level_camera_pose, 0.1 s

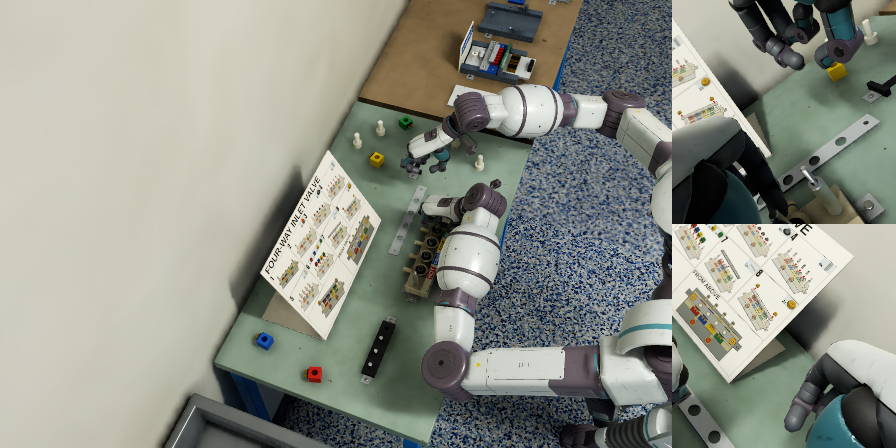R 140 1639 1329, -1 100 2, -100 -1 4, 13, tips 24 35 133, 26 81 136, 8 55 93. L 166 1713 1186, -7 100 4, 88 8 -47, 0, tips 24 -44 133, 28 -69 135, 9 -55 79. Base. Camera 1772, -6 82 58, 100 7 0
R535910582499600502400499504013t500500500i500500500m500500500 L542928547493600504588508453000t500500500i500500500m500500500 B500500500

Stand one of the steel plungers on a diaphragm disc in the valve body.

Ri499500500m500500499 L542929547t502495499i501505498m500499499
